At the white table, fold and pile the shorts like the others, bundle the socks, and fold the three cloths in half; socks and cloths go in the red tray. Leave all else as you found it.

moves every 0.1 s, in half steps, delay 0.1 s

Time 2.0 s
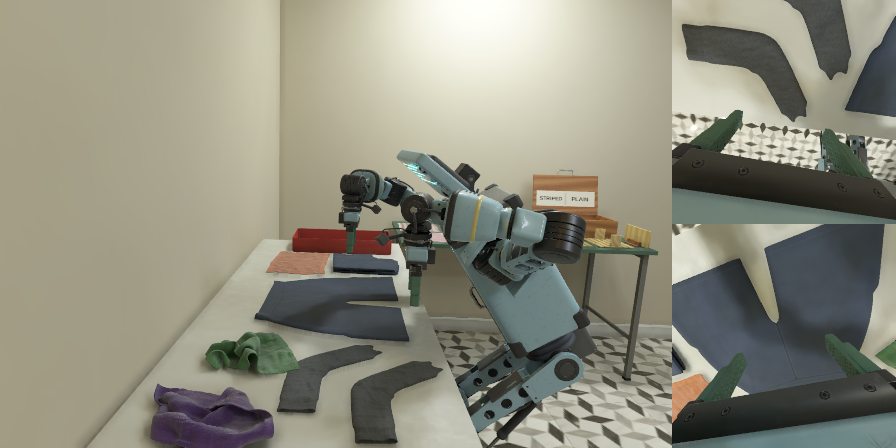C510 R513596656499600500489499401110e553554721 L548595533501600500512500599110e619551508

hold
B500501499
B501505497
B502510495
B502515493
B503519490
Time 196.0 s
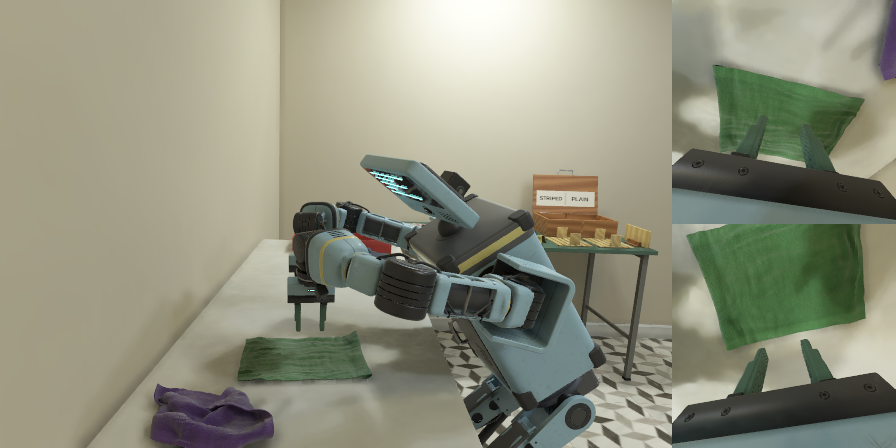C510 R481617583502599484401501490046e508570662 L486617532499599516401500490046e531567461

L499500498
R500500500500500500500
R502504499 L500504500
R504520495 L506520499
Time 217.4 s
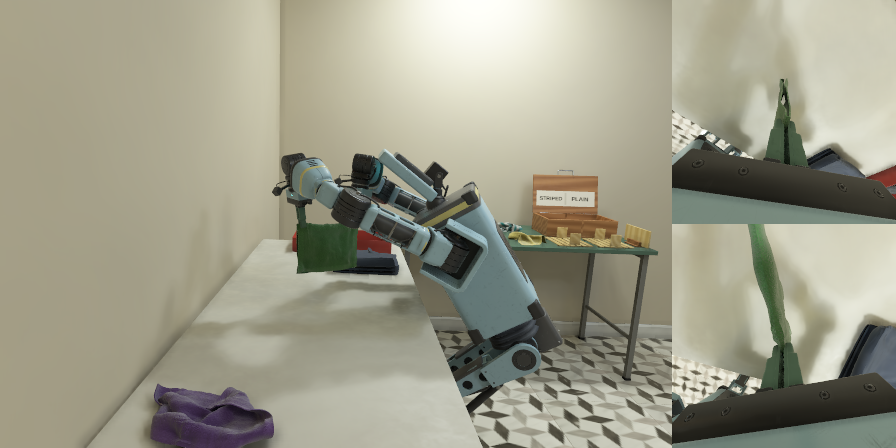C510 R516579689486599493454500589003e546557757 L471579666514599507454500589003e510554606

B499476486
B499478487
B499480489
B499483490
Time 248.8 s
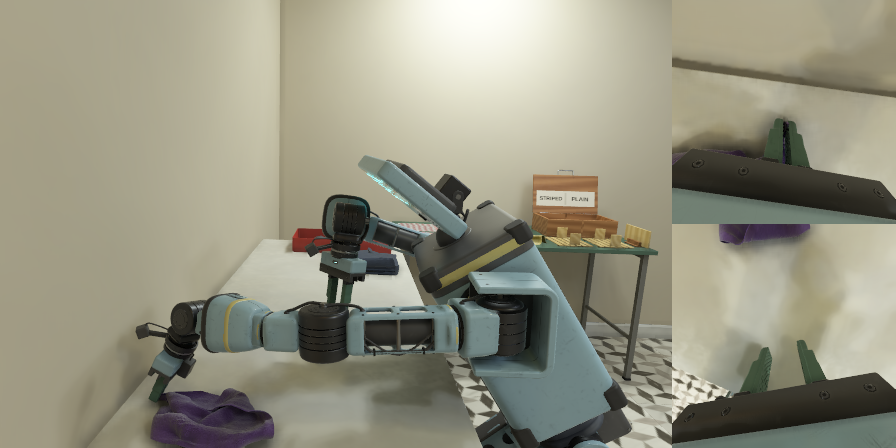C510 R501600520489599492437500577036e509563600 L400646500456590507513499599003e495591466

hold
hold
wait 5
R505498522496500505500 L502484495498498501500
R509494545491498509500 L504460495499498503500
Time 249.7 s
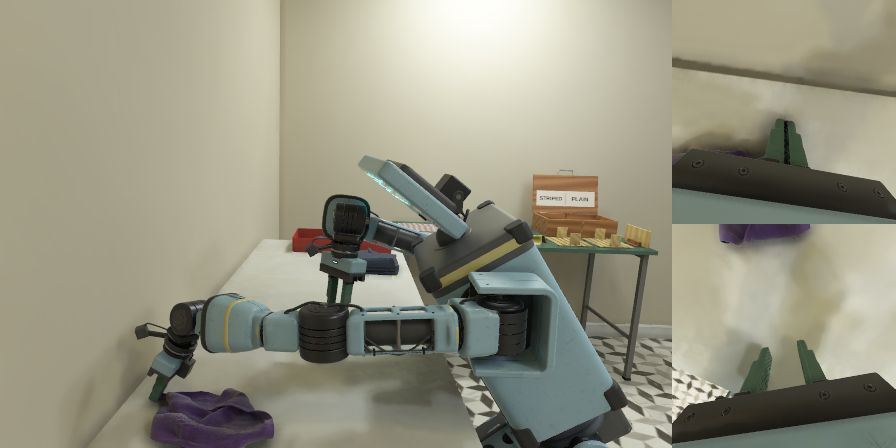C510 R501600520489599492437500577036e509563600 L400646499457590507514499599003e495591466

R512492554489498510500 L506442504500500504500
R513492556490498512500 L509440504
R510492554490498512500 L509440504499500503500
R509492552489498513500 L509440504500500504500
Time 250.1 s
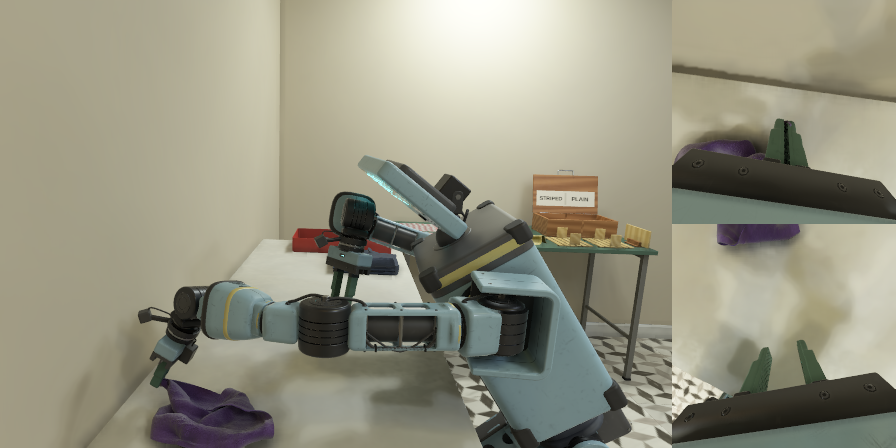C510 R503599531481597485436500577036e511564614 L402635499455589506513500599003e495585461

R506492551489498513500 L511436508501500506500e507460478
R504490552487498514500 L513432511502500508500
R501488554486498516500 L518428518502500508500
R499488555486498516500 L521426523500500509500
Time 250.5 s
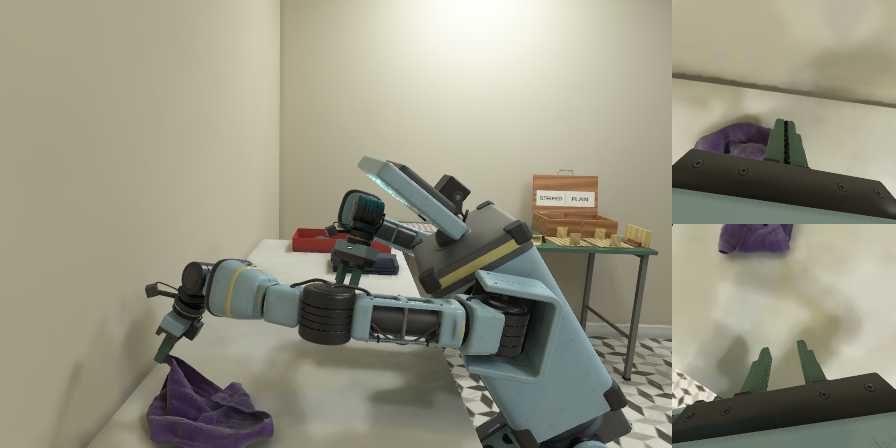C510 R504597542472593475435500576036e515567630 L404621501450587506513500599003e496577457

R495488556484498517500 L522424529501498511500
R494486555482498518500 L525422535501498511500
R492486554483500520500e555526580 L528418537501500511500
R491486552483498520500e562526576 L532416540502500513500
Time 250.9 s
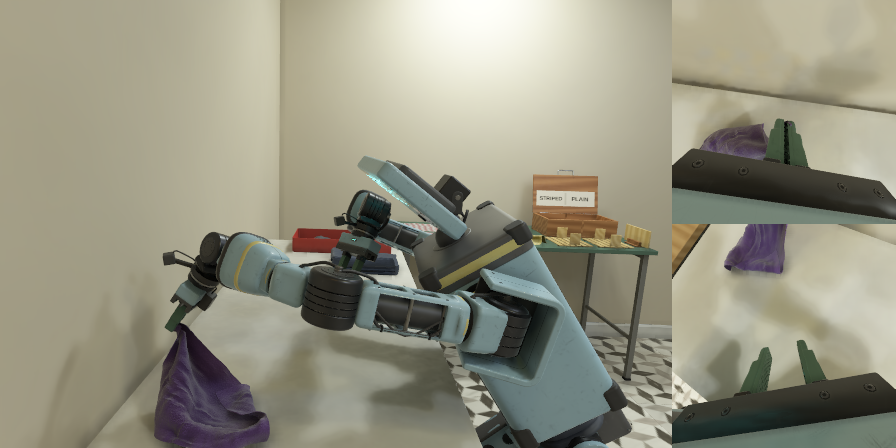C510 R504594554460584464433501575036e524572648 L409605507444582506512500599003e498568454

R489484548483498520500 L533416542502498513500
R487484545481498521500 L533416542502498513500
R483484542481498519500 L534418543502500513500
R482484539481498519500 L534418545501498515500
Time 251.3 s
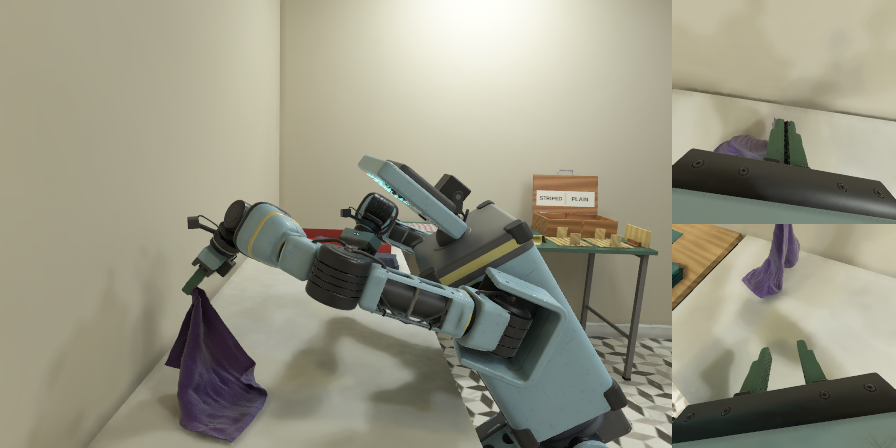C510 R501591565448571453432500574036e538579663 L417586516436577507511500599003e501559455

R479484538482498518500 L537420546501498515500
R476486537482498518500 L538422548501498515500
R476486532482498518500 L537428546501498515500
R474486529484498517500 L536430544503498514500
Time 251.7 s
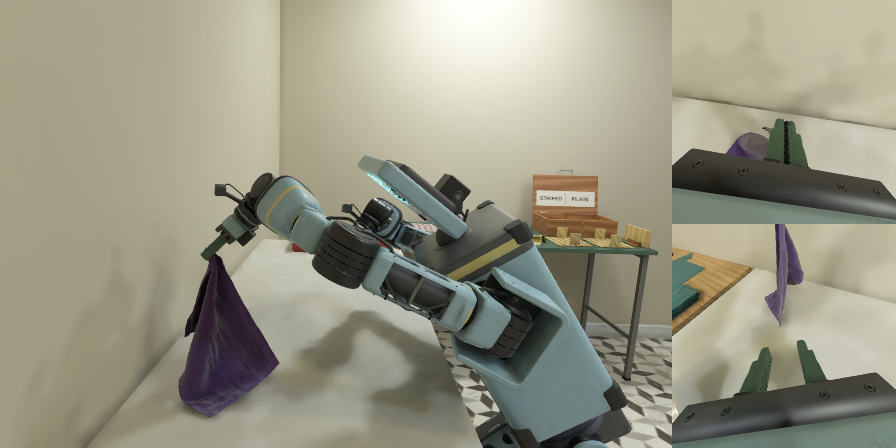C510 R497587574440556443431500573036e553585672 L425569526428569507510500600003e504550459

R473488525484500517500 L534434541502498513500
R472488519483500515500 L534436539500498513500
R472488515485498514500 L532438535500498513500e509482527
R473488509485498514514 L528444533502500513500e502492526
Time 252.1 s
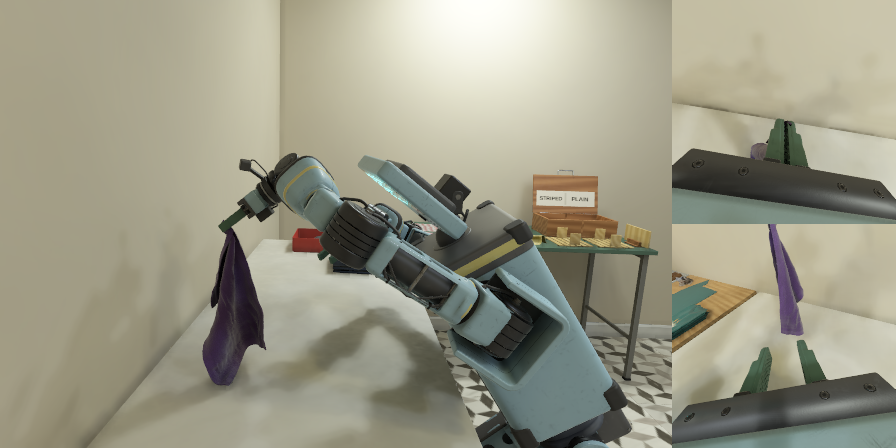C510 R491584579434541436430500572036e563589677 L433554535421561506508500600003e508542465

R471490506484498517500 L523448527501498511500e503496523
R471490506484500517524 L524450524501498511500e502496526
R471490506483500515500 L523454522501498511500e505492522
R473490505483498515510 L520456521501498511500e509486522
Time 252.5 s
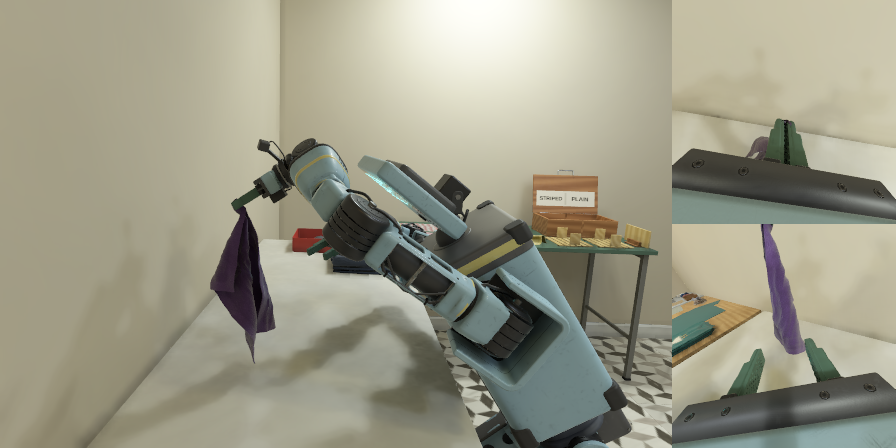C510 R485582581431525432429500571060e567592677 L439542541416554506507500600003e508541471

R473490505483498515500 L519456519500498509500e507490523
R475492504485500514500 L518462518500498509500e503498523
R485496501 L510478511e500500513
R494498501497500504500
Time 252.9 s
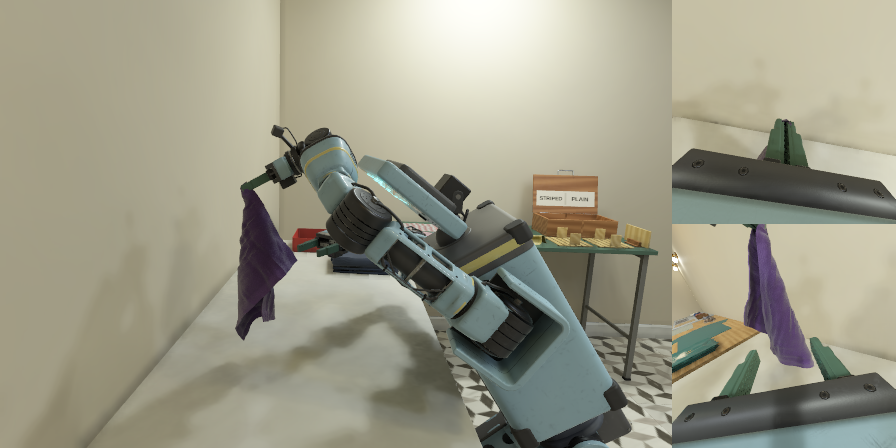C510 R479580582430509429429500570070e566595677 L443533546412548505506500600003e510539476

hold
hold
L500500500
hold
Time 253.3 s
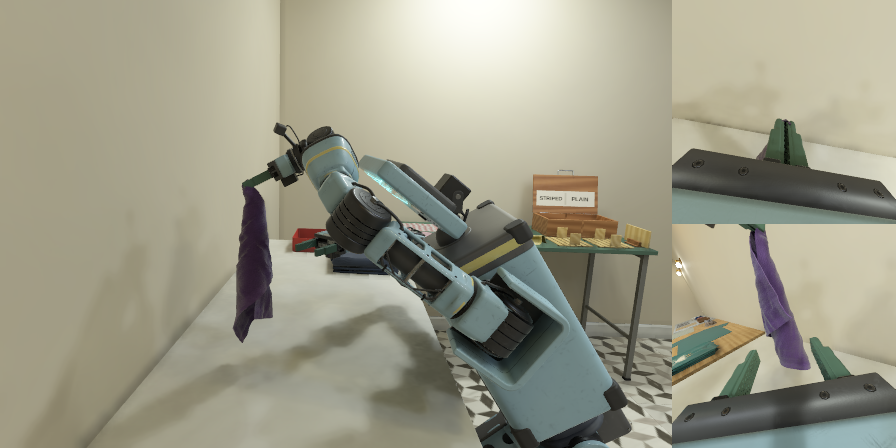C510 R478580582430507429429500570070e566595677 L443532546412547505506500600003e509539476

hold
hold
hold
hold
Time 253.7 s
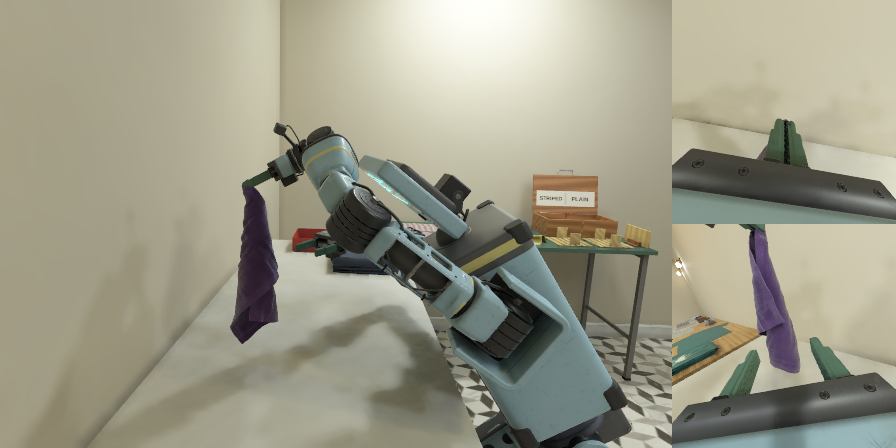C510 R478580582430507429429500570070e566595677 L443532546412547505506500600003e509539476

hold
hold
hold
hold
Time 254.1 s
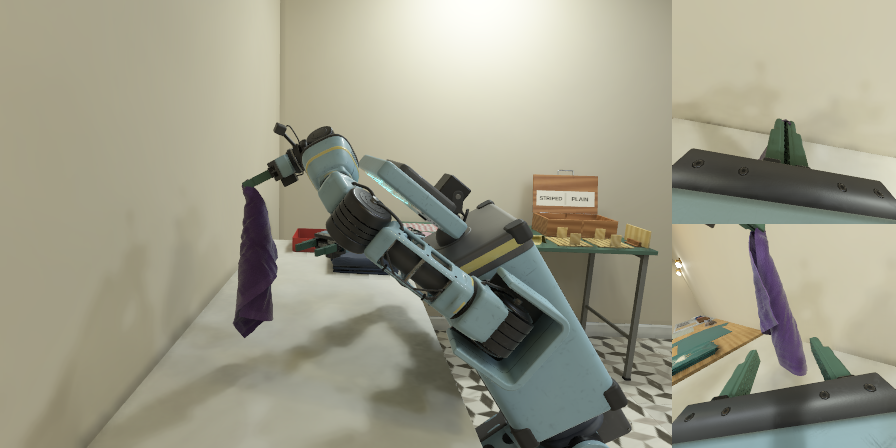C510 R478579582430507429429500570070e566595677 L443532546412547505506500600003e509539476

hold
hold
hold
hold
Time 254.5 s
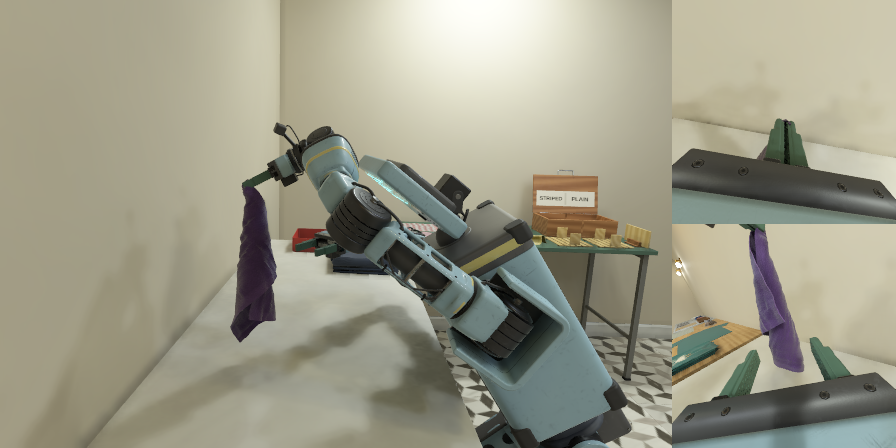C510 R478579582430507429429500570070e566595677 L443532546412547505506500600003e509539476

hold
hold
hold
hold
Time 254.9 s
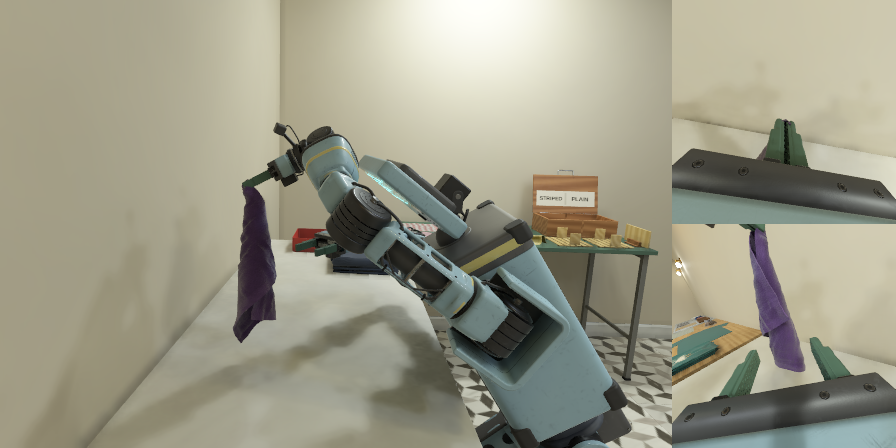C510 R478579582430507429429500570070e566595677 L443532546412547505506500600003e509539476

hold
hold
hold
hold
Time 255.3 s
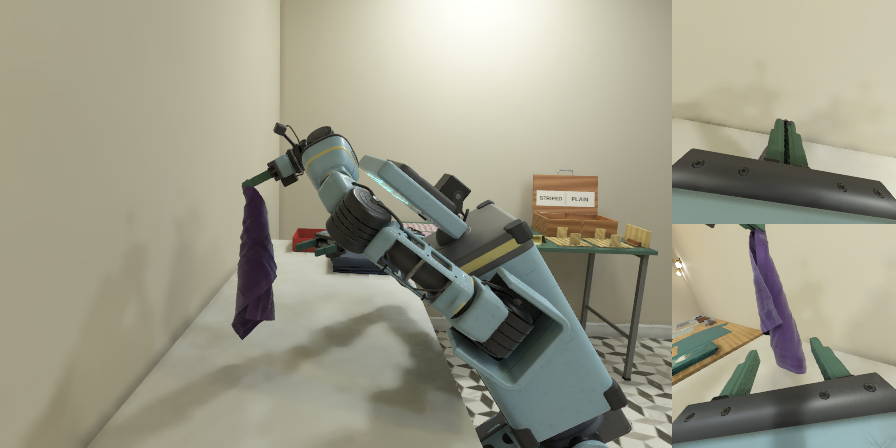C510 R478579582430507429429500570070e566595677 L443532546412547505506500600003e509539476

hold
hold
hold
hold
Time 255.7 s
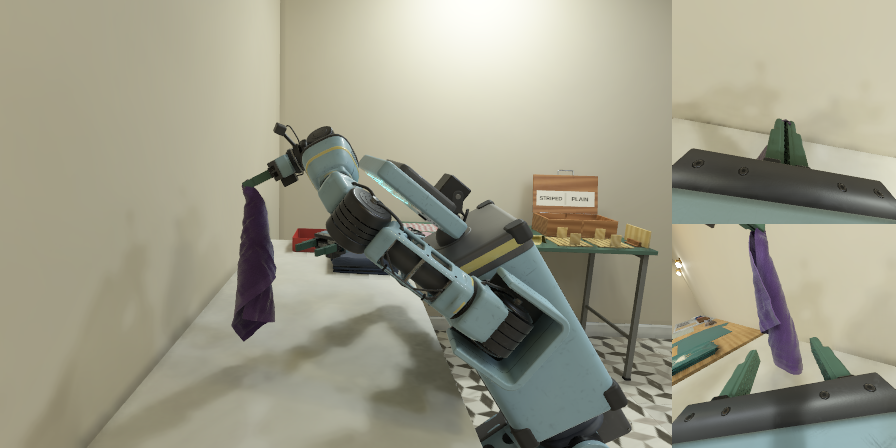C510 R478579582430507429429500570070e566595677 L443532546412547505506500600003e509539476

hold
hold
hold
hold
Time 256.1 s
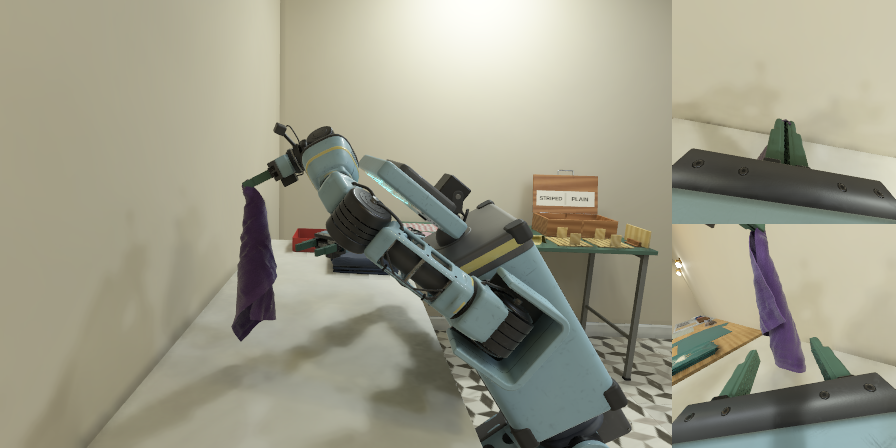C510 R478579582430507429429500570070e566595677 L443532546412547505506500600003e509539476

hold
hold
hold
hold
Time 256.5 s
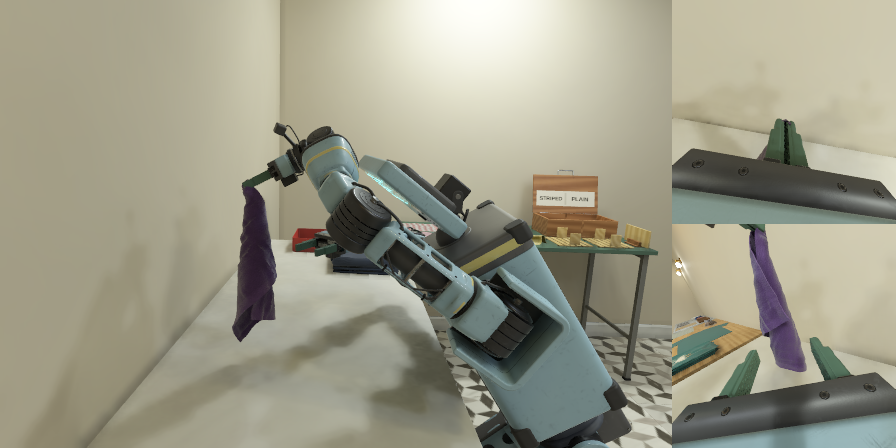C510 R478579582430507429429500570070e566595677 L443532546412547505506500600003e509539476

hold
hold
hold
hold
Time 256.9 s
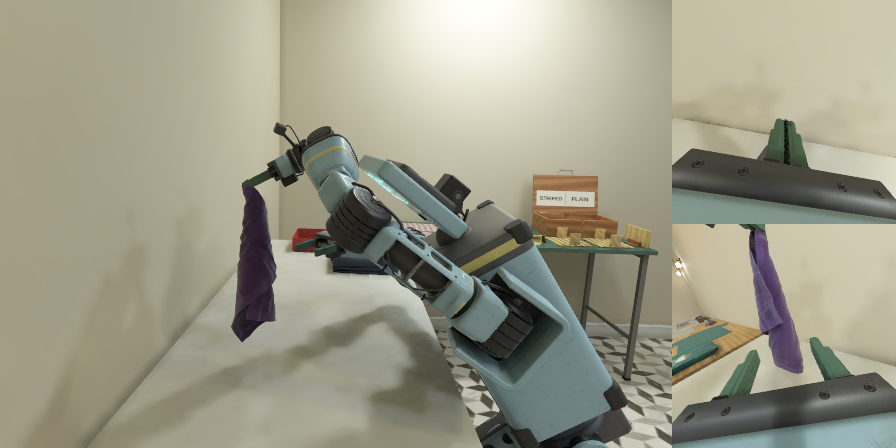C510 R478579582430507429429500570070e566595677 L443532546412547505506500600003e509539476

hold
hold
hold
hold
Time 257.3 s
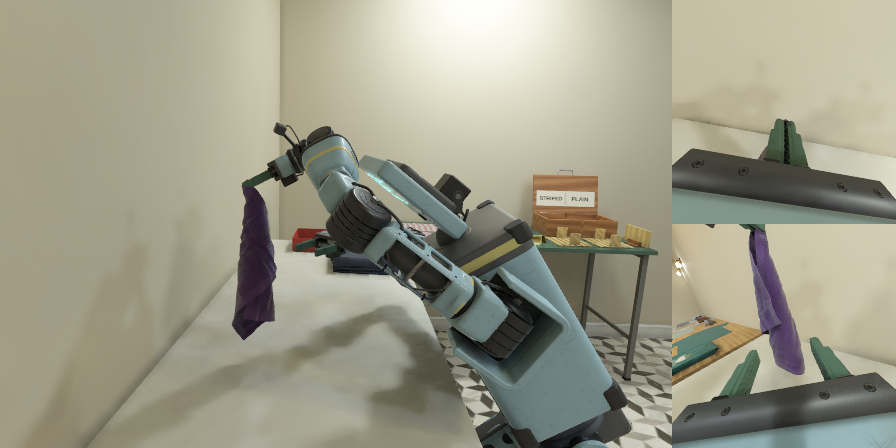C510 R478579582430507429429500570070e566595677 L443532546412547505506500600003e509539476

hold
hold
hold
hold
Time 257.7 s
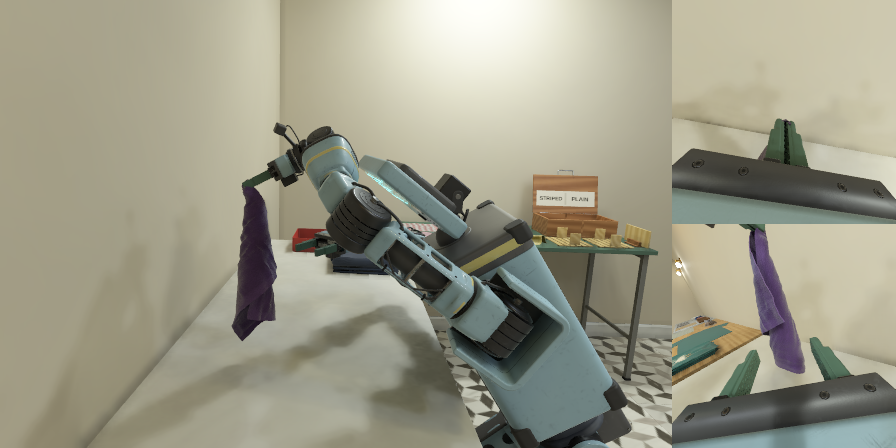C510 R478579582430507429429500570070e566595677 L443532546412547505506500600003e509539476

hold
hold
hold
hold
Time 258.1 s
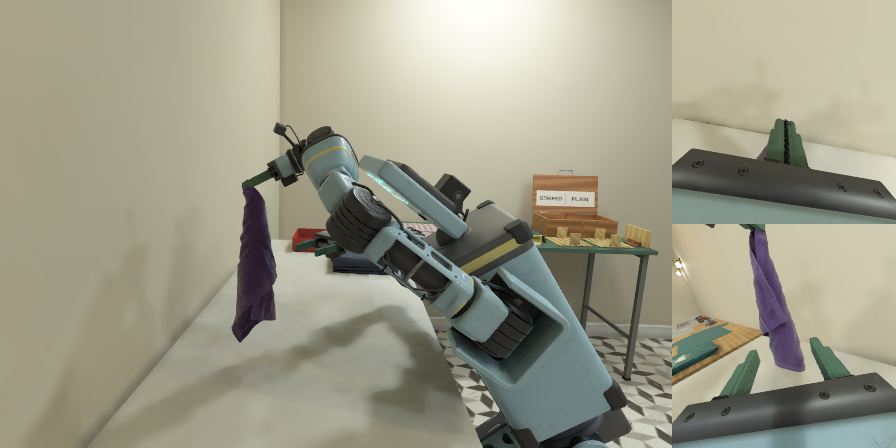C510 R478579582430507429429500570070e566595677 L443532546412547505506500600003e509539476

hold
hold
hold
hold
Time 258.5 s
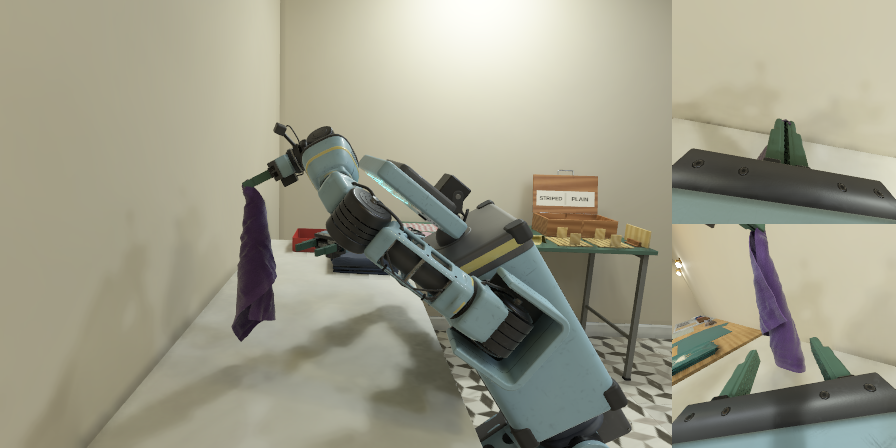C510 R478579582430507429429500570070e566595677 L443532546412547505506500600003e509539476

hold
hold
hold
hold
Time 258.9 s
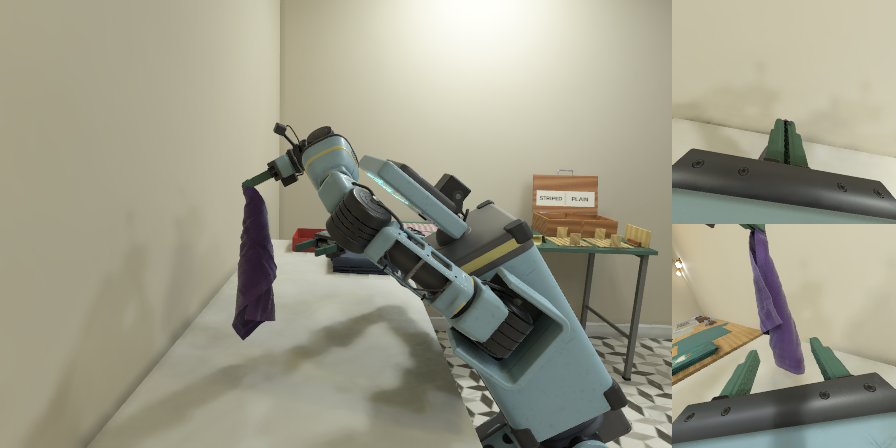C510 R478579582430507429429500570070e566595677 L443532546412547505506500600003e509539476

hold
hold
hold
hold
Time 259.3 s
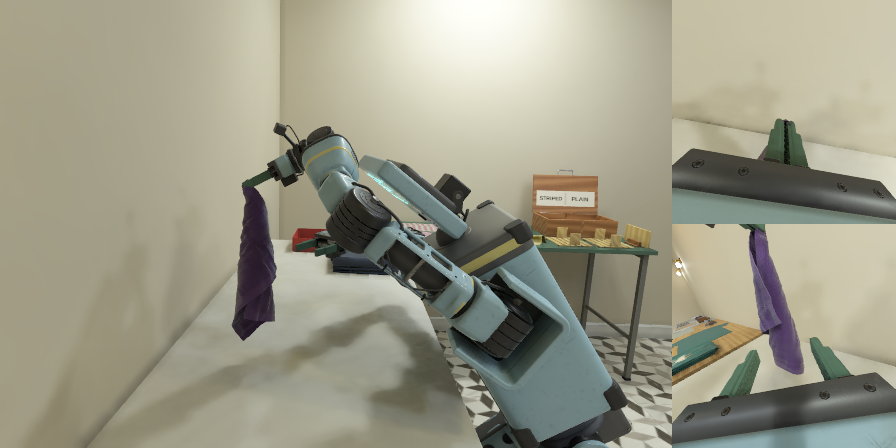C510 R478579582430507429429500570070e566595677 L443532546412547505506500600003e509539476

hold
hold
hold
hold
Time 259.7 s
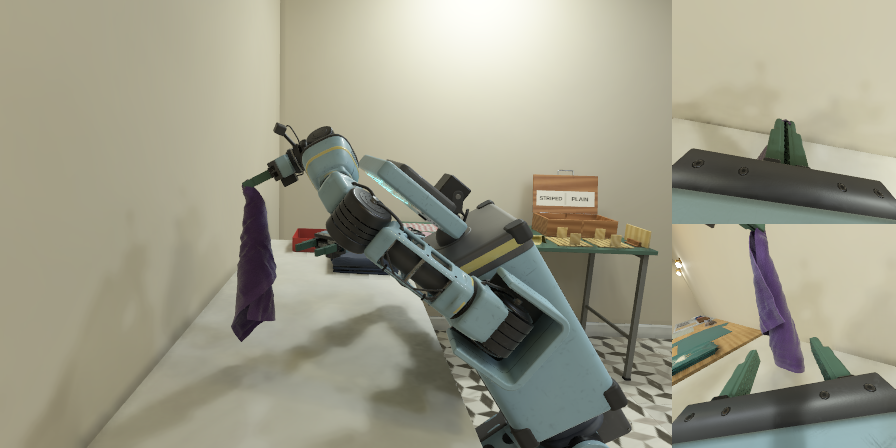C510 R478579582430507429429500570070e566595677 L443532546412547505506500600003e509539476

hold
hold
hold
hold
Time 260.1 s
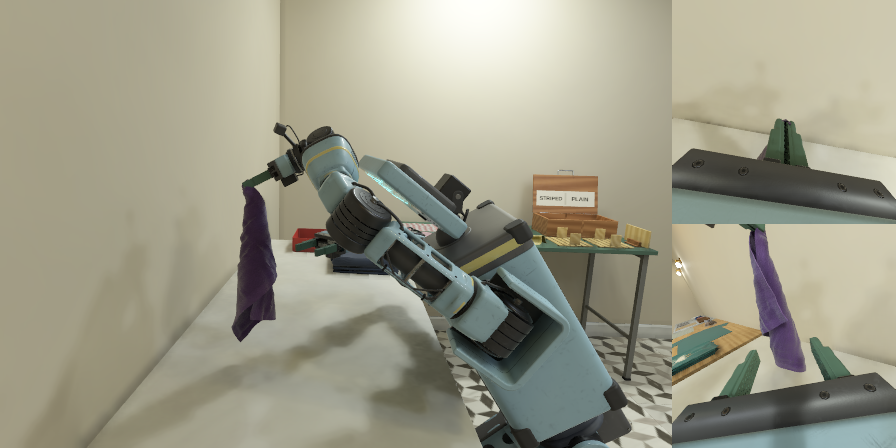C510 R478579582430507429429500570070e566595677 L443532546412547505506500600003e509539476

hold
L502514499499498498500
L504530498500496496500
L503538496500496496500
L504536495500496496500
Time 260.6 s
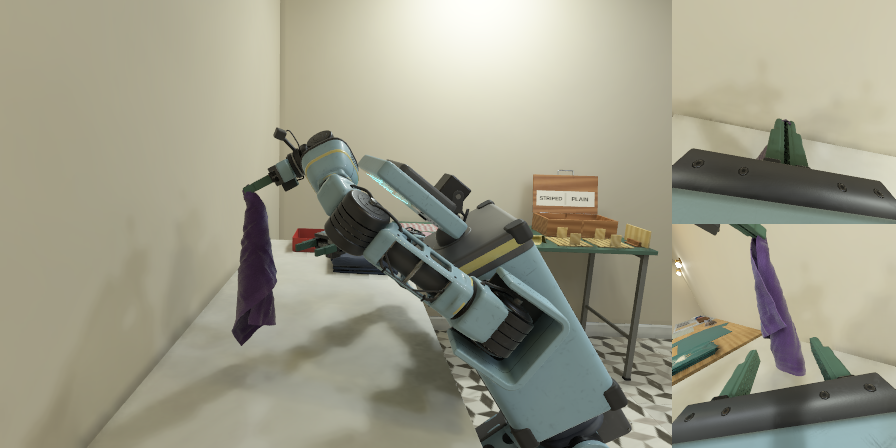C510 R478579582430507429429500570070e566595677 L444536546413549504504500600003e509540476

L508536494500496496500
L511538495499494494500
L512540492499494494500
L515538490501494493500
